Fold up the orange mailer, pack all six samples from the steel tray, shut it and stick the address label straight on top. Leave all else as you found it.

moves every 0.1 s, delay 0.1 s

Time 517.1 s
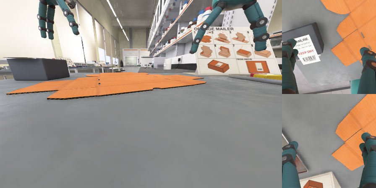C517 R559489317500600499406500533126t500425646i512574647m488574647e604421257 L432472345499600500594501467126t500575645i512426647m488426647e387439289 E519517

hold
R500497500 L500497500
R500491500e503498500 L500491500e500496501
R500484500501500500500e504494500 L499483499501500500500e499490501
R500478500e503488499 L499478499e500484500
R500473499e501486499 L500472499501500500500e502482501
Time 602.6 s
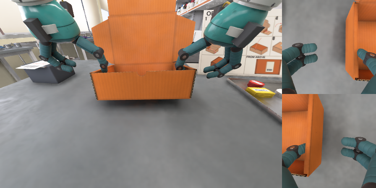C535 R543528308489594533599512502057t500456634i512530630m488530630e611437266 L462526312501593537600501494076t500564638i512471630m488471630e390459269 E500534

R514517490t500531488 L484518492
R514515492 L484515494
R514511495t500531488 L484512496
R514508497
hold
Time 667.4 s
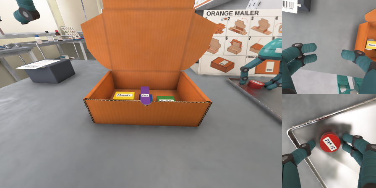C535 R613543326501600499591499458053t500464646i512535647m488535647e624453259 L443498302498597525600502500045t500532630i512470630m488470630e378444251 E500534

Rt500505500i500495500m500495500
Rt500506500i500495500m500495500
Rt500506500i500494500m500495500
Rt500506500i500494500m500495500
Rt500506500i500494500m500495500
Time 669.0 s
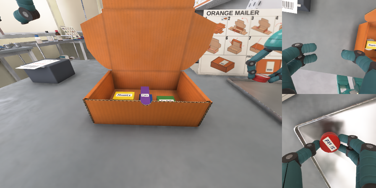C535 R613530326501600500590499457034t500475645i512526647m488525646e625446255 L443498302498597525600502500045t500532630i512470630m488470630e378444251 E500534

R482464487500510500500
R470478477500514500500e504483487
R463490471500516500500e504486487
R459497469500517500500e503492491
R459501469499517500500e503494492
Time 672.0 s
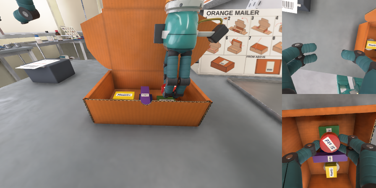C535 R521534299501600499495499400033t500475645i512526647m488525646e585440282 L443498303498597525600502500045t500532630i512470630m488470630e378444251 E500534

R500508500t500503499i500497499m500497499
R500502500t500499500i500501500m500501500
Rt500498500i500502500m500502500
Rt500497500i500503500m500504500
Rt500496500i500504500m500505500
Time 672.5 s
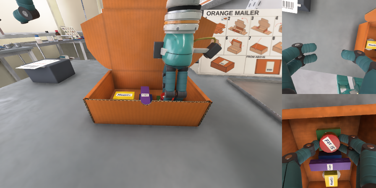C535 R522538299501600499496499400038t500472645i512528647m488526646e585443283 L443498303498597525600502500045t500532630i512470630m488470630e378444251 E500534

Rt500492500i500507500m500508500
hold
hold
Ri500501500
hold
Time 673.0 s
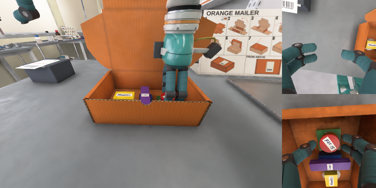C535 R522538299501600499496499400053t500464645i512535647m488535646e585443283 L443498303498597525600502500045t500532630i512470630m488470630e378444251 E500534

hold
R500492500
R500483500e502487495
R500479500
R500479500
R500481499500500500500
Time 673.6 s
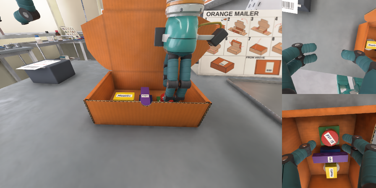C535 R522531299501600499495499400053t500464645i512535647m488535646e586438281 L443498302498597525600502500045t500532630i512470630m488470630e378444251 E500534

R500479500
R501479500
R504480499
R506481499500498500500
R509482499500496499500
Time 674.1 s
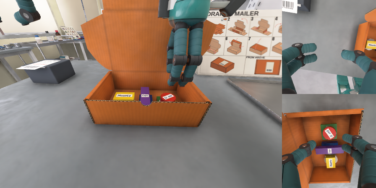C535 R523520299501600500497500400054t500464645i512535647m488535646e589433278 L443498302498597525600502500045t500532630i512470630m488470630e378444251 E500534

R511484499501490498500
R514486499502485498500
R516488498502483498500
R517490498502482497500
R518491498502482497500
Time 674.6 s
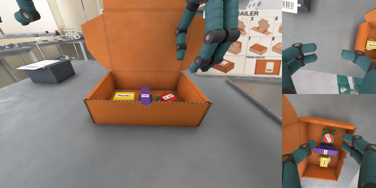C535 R531512298504600503523502403054t500464645i512535647m488535646e596429273 L443498302498597525600502500045t500532630i512470630m488470630e378444251 E500534

R519491498502482497500e515494489
R518492498502482497500e515493488
R518492498502482497500
R518490498502482497500
R519492497502482497500
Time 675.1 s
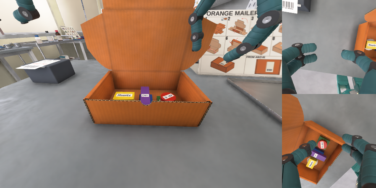C535 R540507297506599509553504415054t500464645i512535647m488535646e603427267 L443498302498597525600502500045t500532630i512470630m488470630e378444251 E500534

R519492497502482497500
R519492498502482497500
R518492498502482497500
R518492498502482497500
R519492498502482498500
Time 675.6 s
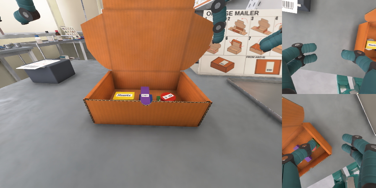C535 R551502296507599516581504441054t500464645i512535647m488535646e615427258 L443498302498597525600502500045t500532630i512470630m488470630e378444251 E500534

R519492497502482498500
R519492497502482497500
R519491498502482497500
R519491498502482497500e515500479
R519492498502482497500
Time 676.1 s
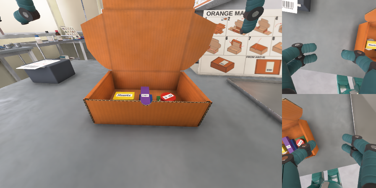C535 R562498295504598522596502473054t500464645i512535647m488535646e624428246 L443498302498597525600502500045t500532630i512470630m488470630e378444251 E500534

R518492498502482497500
R517493497502484497500
R511495499501490498500
hold
hold
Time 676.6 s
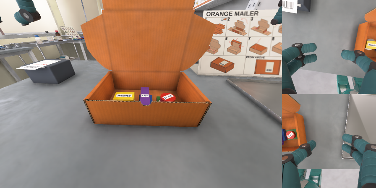C535 R569495294502597525600499496054t500464645i512535647m488535646e630430238 L443498302498597525600502500045t500532630i512470630m488470630e378444251 E500534

hold
Rt500498501i500502500m500502501
Rt500488503i500511502m500512503
Rt500475503i500524503m500525503
Rt500470500i500533500m500528500
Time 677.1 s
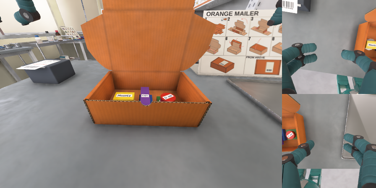C535 R569495294502597525600499495078t500452649i512547649m488547650e630430238 L443498302498597525600502500045t500532630i512470630m488470630e378444251 E500534

Rt500475498i500524498m500526497
Ri500516497m500517497
Rt500491497m500509498
Rt500496498
Rt500498499
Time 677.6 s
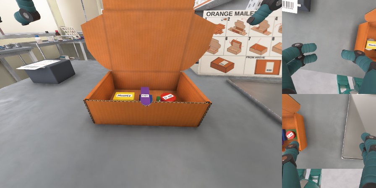C535 R569495294502597525600499495126t500426646i512574647m488574647e630430238 L443498302498597525600502500045t500532630i512470630m488470630e378444251 E500534

B496500498
B484499494
B472499490
R501498494 B469498489
B477499492
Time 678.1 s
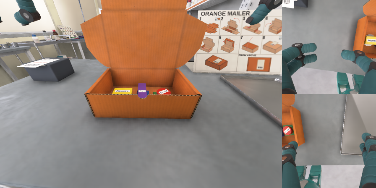C535 R569495294502597525600499495126t500424645i512574647m488574647e630430238 L443498302498597525600502500045t500532630i512470630m488470630e378444251 E500534

hold
hold
hold
hold
hold
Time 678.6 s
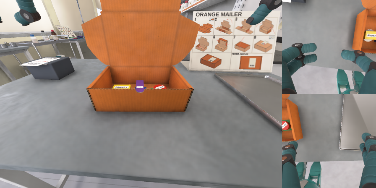C535 R569495294502597524600499495126t500424645i512574647m488574647e630430237 L443499302498597525600502500045t500532630i512470630m488470630e378444250 E500534

hold
hold
hold
hold
hold
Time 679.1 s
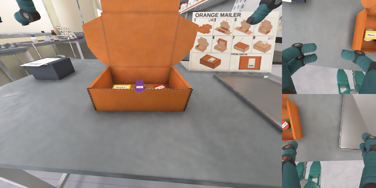C535 R569495294502597525600499495126t500424645i512574647m488574647e630430238 L443498302498597525600502500045t500532630i512470630m488470630e378444251 E500534

R499500505501496500500t500507500i500493500m500493500 L499499504501504500500
R498501511501492501500t500512500i500488500m500488500 L499498509501507499500
R497501513501491501500t500512500i500489500m500489500 L499498511501508499500
R497500513501491501500t500509499i500490499m500489499 L499498511501509499500
R498499513501491501500t500507500i500490500m500489500 L498497510501509499500
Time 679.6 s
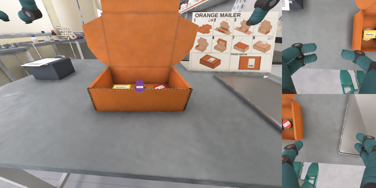C535 R568495299498596526600500508104t500438646i512560647m488560647e629431239 L442498307503596526599501488045t500532630i512470630m488470630e377445250 E500534

R498500512501491501500t500505500i500490500m500489500 L498497510501509499500
R498500512501491501500t500506500i500489500m500488500 L499498510501509499500
R497500513501491501500t500507500i500489498m500488496 L500499511501508499500
R497500513501491501500t500508500i500489494m500488491 L500499511501508499500
R497500513502491501500t500508500i500488488m500487485 L500499510501509499500
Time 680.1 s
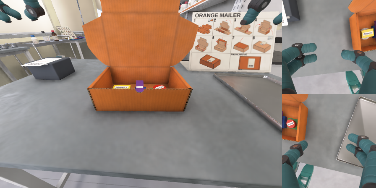C535 R566495306491596527597502525076t500448646i512543645m488540643e628432242 L442496313509596527596499472045t500532630i512470630m488470630e377446250 E500534

R498501512502491501500t500509497i500488486m500490488 L500499510501509498500
R498501512501491501500t500509493i500496493m500497493 L501499511501508498500
R497501513501491501500t500509490i500497495m500499498 L501500511501508499500
R497501513501491501500t500511487 L501501511502509499500
R497501512501491501500t500510496i500498499m500497499 L502501511502509499500
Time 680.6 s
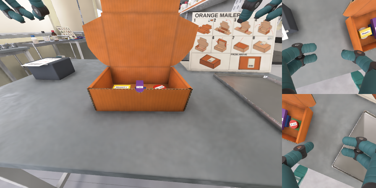C535 R564496313484595527591503542050t500464635i512531631m488531631e627433245 L443496319516595527590497456045t500532630i512470630m488470630e378447252 E500534

R497501512501491501500t500498501i500499500m500499500 L502501510501508499500
R497502512501491501500t500499498 L502501510501508499500
R496503512502491501500t500501495m500501500 L502502510501509499500
R496502512502491501500t500503498i500497498m500497499 L503502510501509499500
R497502512501491501500t500507499i500493497m500494498e495499507 L503502510501508499500
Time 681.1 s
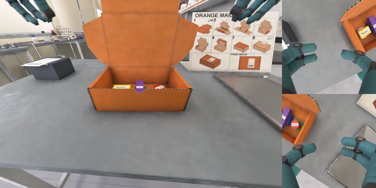C535 R562497320478594526582504557045t500468631i512530631m488530630e626435249 L444497324523594526581496442045t500532630i512470630m488470630e379450255 E500534

R497503513501491501500t500499500i500500499m500501500e495501508 L503502510501509499500
R496502512501492501500t500499498i500503501e495503509 L503502510501509499500
R496503512501491501500t500498499 L503502510501508499500
R496503512501491501500 L503502510502508499500
R496503512501491501500 L504502511502509499500
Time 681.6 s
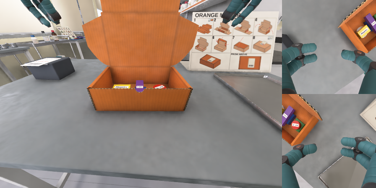C535 R560498327472593523571504570044t500469630i512530630m488530630e623436254 L446498330529593524570496429045t500532630i512470630m488470630e381452258 E500534

R496502512501491501500 L503502511501509499500
R496503512502491501500 L503502510501508499500
R496503511502492501500 L503502509501508499500
R498502507501495501500 L501501506
hold
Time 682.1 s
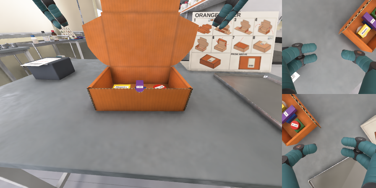C535 R558499332467592521560504580044t500469630i512530630m488530630e620439258 L448499334534592521560496420045t500532630i512470630m488470630e384454262 E500534

hold
L500500499
R498500500 L503501500
R487504502 L515505503e507499507
R474508504500501500500 L528508506
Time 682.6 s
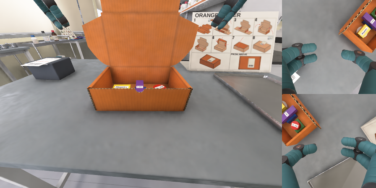C535 R556500333466592521560503580044t500469630i512530630m488530630e619439260 L450500335534592521560496420045t500532630i512470630m488470630e385454263 E500534

R464508505499503500500 L537506507499498499500
R459504505497506501500 L542504506498494499500
R456500506497507502500e473495521 L543501506498493499500
R459500505498508502500 L540500505498492498500
R476501503496512503500 L524501503496488497500
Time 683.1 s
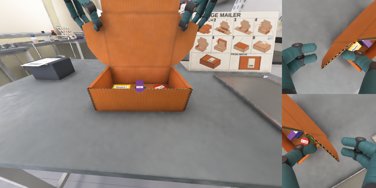C535 R534502336467592521568508573044t500469630i512530630m488530630e606438271 L472502338533592520567492426045t500532630i512470630m488470630e398456274 E500534

R494501501495515504500 L506501501495485496500
R503502499495516504500 L498502499495484496500
R503502499495517504500 L497502499495483496500
R502501498495517504500 L498502498495483495500
R501501496495516505500 L499502497496484495500e495497495
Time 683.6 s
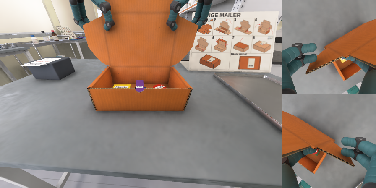C535 R533503335467592522586520547044t500469630i512530630m488531630e606437271 L473503337534592521585480452045t500532630i512470630m488470630e398456274 E500534

R501502495496516505500 L499501496496484495500
R501502495497516504500 L499501496497484495500
R501503496496516504500 L499503495496483496500
R500502496496516505500 L499503495496483496500
R500502496497517505500t500499501e502493496 L499503496496483496500t500501500
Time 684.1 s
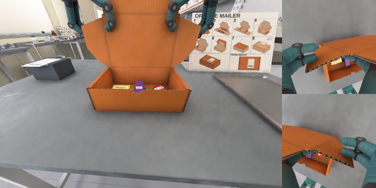C535 R534504333466591525593529521045t500468630i512530630m488531630e607436269 L473504336534591525593471479046t500532630i512470630m488469630e396455273 E500534

R501502496497517505500t500502500i500497500m500497500 L499503495496483495500t500498500i500502500m500502500
R501502496496517504500t500505499i500495499m500495499 L499502495496483495500t500495499i500504499m500504499
R501501496496516504500t500507498i500494498m500494498 L499502496497485496500t500494499i500505499m500505499
R500501498498510503500i500494499m500494499 L499501498498491497500t500494498i500505499m500505499
R500500500499502501500i500497500m500496500 L500500500499498499500t500497499i500503500m500503500
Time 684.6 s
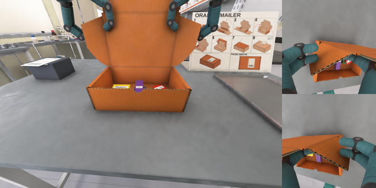C535 R534504331467590529593537491037t500472629i512525629m488527629e609433267 L473504333533590529593463508039t500529629i512474629m488473629e393455271 E500534

R500499502501493498500t500501500 L500499502501507502500
R499499504504486495500i500500501 L500499504504514505500t500500501i500500501
R499498505505482495500m500498500 L501499505504517506500
R499498505504481495500 L501498505504519505500t500501501
R499498506504481494500m500498500 L501498505504519505500i500499500m500501500
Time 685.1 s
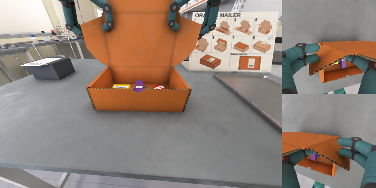C535 R534504333466590526594530517033t500474629i512523630m488525630e608435268 L473504335534591526594470483036t500527629i512475630m488474630e395455272 E500534

R503499504504483497500 L497499504504517503500i500501500m500502500
R518499494500491509500 L482499495500509491500
R534500485496499521500t500495500i500507500m500506500 L467500485496501479500t500504501i500494501m500495501
R533498484493506526500t500495501 L469498483493494474500t500504500
R525497487490511526500 L477496487490489474500i500495500
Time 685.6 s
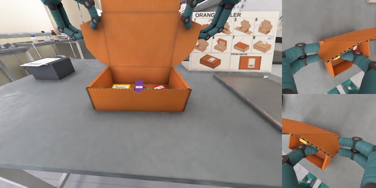C535 R543503330448583521584546528038t500471629i512526630m488527630e618441262 L464503332552583521584454471040t500530630i512473631m488473631e387459265 E500534

R520497490488513525500e524514474 L480497490488487475500m500498500e477508471
R518498492487514523500t500499500 L482498492487486477500
R513499498483515518500 L487499498483484482500
R509500505478516513500 L491501505479483487500
R507503509476517510500 L493503509476483490500
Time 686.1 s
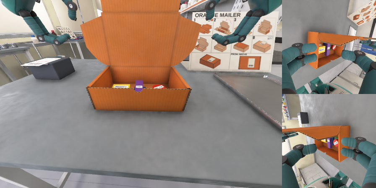C535 R552501327424562521561578490045t500468629i512530630m488530630e630449249 L455501329576562520561421510045t500532629i512470631m488470631e375464251 E500534

R506504510476517509500 L494503510476483491500
R506503509476517509500 L495502510477483491500
R505502509477517509500 L495503509477483491500
R502503510477517509500 L497504510477483491500
R500505511476517509500e494500508 L499504511477483491500
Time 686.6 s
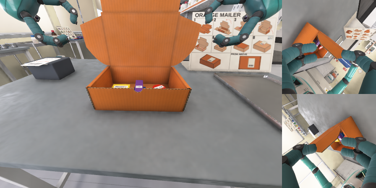C535 R555502332419556519532568434045t500468629i512530630m488530630e628451253 L452503335581556518533432565045t500532629i512470631m488470631e377465254 E500534

R498505510476517509500e494499507 L501504510477482490500
R497504510477517509500e495501507 L503504509477482490500
R496505509477517509500e495502507 L504506509476483491500
R494505508476517509500e495501506 L505505509476483491500
R494502509477518510500e496500505 L505503509477483491500
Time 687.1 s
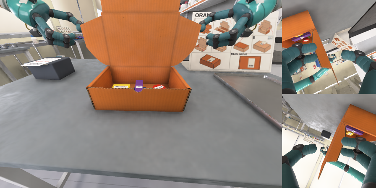C535 R553505337417551521500538407045t500468629i512530630m488530630e625452257 L453505339583551521500463593045t500532629i512470631m488470631e379467257 E500534

R495505508478516509500 L505505508479484491500
R497503504487510505500 L504503505487490494500
R499500502 L501500502496496498500
R500500500500500500500
hold
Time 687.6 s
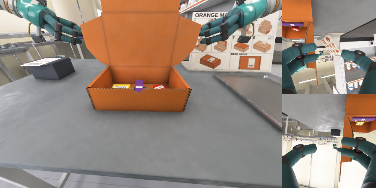C535 R551506340416549525479512403045t500468629i512530630m488530630e624452259 L455506342584548524479488597045t500532629i512470631m488470631e380467258 E500534

hold
R497500500500501500500 L506500501500501500500
R495500499500502500500 L511500500500502500500
R494500496501503500500 L511500496501500500500
R493499491502504500500 L508499490502497500500
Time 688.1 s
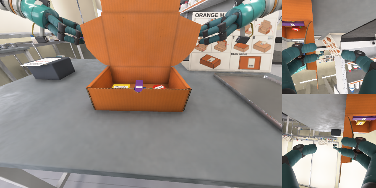C535 R550506340417549526477512404045t500468629i512530630m488530630e624452258 L458506342585548523481488597045t500532629i512470631m488470631e381467259 E500534

R492498485503505500500 L508499484503495500500
R489498482503505500500m500501501 L511500482503495500500m500499500
R485499484502504500500 L514500483502496500500
R482500487502503500500 L517500485501497500500
R479500489m500502501 L521501488m500498501
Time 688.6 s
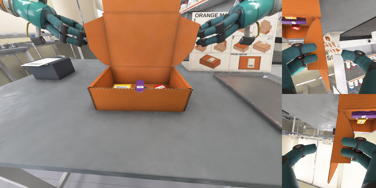C535 R544506332419547535469517406044t500468629i512530630m488530630e628449252 L464506334582547532473483595045t500532629i512470631m488471630e376464253 E500534

R477501493499499500500 L523501492500501500500
R476503499496493500500m500502501 L523504499496507500500
R477506505493488500500m500501501 L522505505493512501500m500498501
R478506507491485500500 L521505507491515501500e525508530
R480503505490485500500t500506500i500496500m500497501 L520503505491515500500t500494500i500504500m500503501e527506529
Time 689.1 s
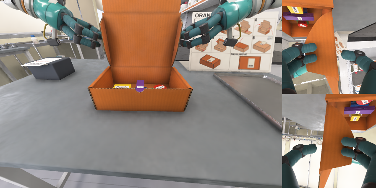C535 R531507330415549518484509402045t500468629i512530630m488531630e620450262 L477507332586549514488492599045t500532629i512470631m488469630e384466263 E500534

R484502503492488500500m500495500 L517502503493512500500i500505500m500504501
R487501501495491500500t500505500i500495500m500495500 L513501501495509500500t500495500i500505500m500504501
R490501500t500503500i500496500m500500501 L510500500t500497500i500505500m500500501
R491500501499499500500t500497500i500496500 L508500501t500503500i500505500
R493500501t500497500i500496500m500502500 L507500501500500501500t500503500i500505500
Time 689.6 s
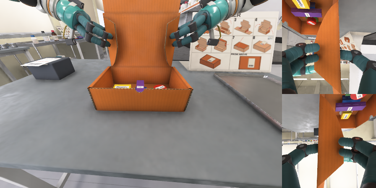C535 R524508331413550502498500400035t500474629i512524630m488527631e612452270 L484508332587549498502500600035t500526630i512477630m488473631e392468270 E500534

R494500501i500496501m500501500 L506500501i500505500m500499500
R495500501i500496501 L505500501500500500500i500505500
R496500501i500495500 L504500501i500505500
R497500502i500495500 L503500502t500498500i500500501
R497500502t500504499i500498499m500498499 L503500502t500494498i500501499m500503499
